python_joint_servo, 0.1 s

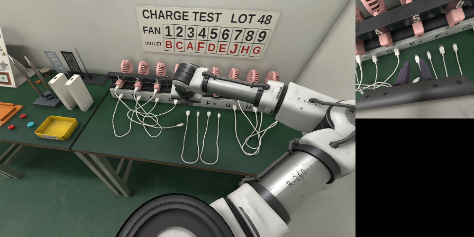R joints 68 103 -90 124 72 -72 75, 746 -64 879, 49 -11 -87, -24 -97 -1, 25. Torso joints 550. Base. Camera 248 -3 1339, 66 -2 -75, -4 -100 0
arm.servo_j([1.188, 1.802, -1.576, 2.158, 1.258, -1.263, 1.315])
arm.gripper.move(0.025)
torso.move(0.550)
base.move(0.000, 0.000, 0.000)

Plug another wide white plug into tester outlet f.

arm.servo_j([1.333, 1.782, -1.594, 2.172, 1.251, -1.203, 1.206])
